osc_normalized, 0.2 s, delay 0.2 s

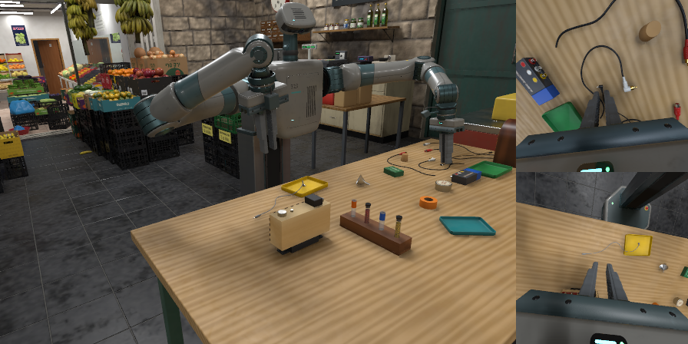R 397 -435 209, -10 18 -98, 10 98 17, 20. L 572 347 20, 14 0 -99, -89 43 -13, 12. Base. Camera 1100 -1060 479, -72 60 -34, 65 76 -4

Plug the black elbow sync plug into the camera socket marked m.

[0.000, 0.000, 0.000, 0.000, 0.000, 0.000, 0.68, 0.000, -0.002, -0.009, 0.000, 0.000, 0.000, 0.81, 0.000, 0.000, 0.000]
